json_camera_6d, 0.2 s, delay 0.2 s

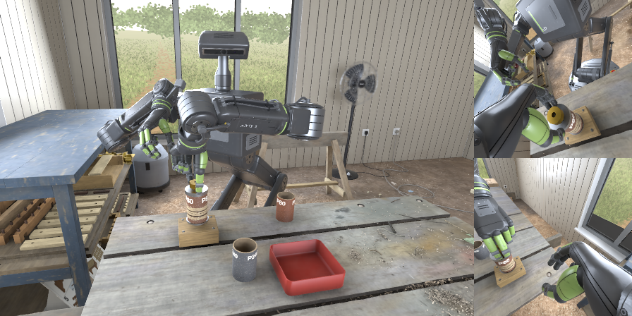R -216 -18 810, 38 93 -3, -64 24 -73, 34, tips 15 22 124, 24 72 125, 6 71 125, -10 40 66, -22 39 60. L -102 63 686, -2 94 34, 34 32 -88, 46, tips 15 -16 124, 23 -77 125, 6 -77 125, -10 -40 66, -22 -39 60. Base. Camera 441, 2 -95 -33
{"right": {"position": [-0.216, -0.018, 0.810], "rotation": [0.666, -0.295, -0.685, -0.643, 0.239, -0.728], "gripper": 0.034, "thumb": [0.015, 0.022, 0.124], "index": [0.024, 0.072, 0.125], "middle": [0.006, 0.071, 0.125], "ring": [-0.010, 0.040, 0.066], "little": [-0.022, 0.039, 0.060]}, "left": {"position": [-0.102, 0.063, 0.686], "rotation": [0.939, -0.096, 0.330, 0.343, 0.323, -0.882], "gripper": 0.046, "thumb": [0.015, -0.016, 0.124], "index": [0.023, -0.077, 0.125], "middle": [0.006, -0.077, 0.125], "ring": [-0.010, -0.040, 0.066], "little": [-0.022, -0.039, 0.060]}, "base": [0.000, 0.000, 0.000]}

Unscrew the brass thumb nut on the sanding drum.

{"right": {"position": [-0.216, -0.018, 0.810], "rotation": [0.667, -0.296, -0.684, -0.642, 0.238, -0.729], "gripper": 0.035, "thumb": [0.015, 0.022, 0.125], "index": [0.024, 0.071, 0.125], "middle": [0.006, 0.071, 0.125], "ring": [-0.010, 0.040, 0.066], "little": [-0.021, 0.039, 0.060]}, "left": {"position": [-0.101, 0.063, 0.688], "rotation": [0.941, 0.123, -0.315, -0.338, 0.305, -0.891], "gripper": 0.046, "thumb": [0.015, -0.016, 0.124], "index": [0.023, -0.077, 0.125], "middle": [0.006, -0.077, 0.125], "ring": [-0.010, -0.040, 0.066], "little": [-0.021, -0.039, 0.059]}, "base": [0.000, 0.000, 0.000]}
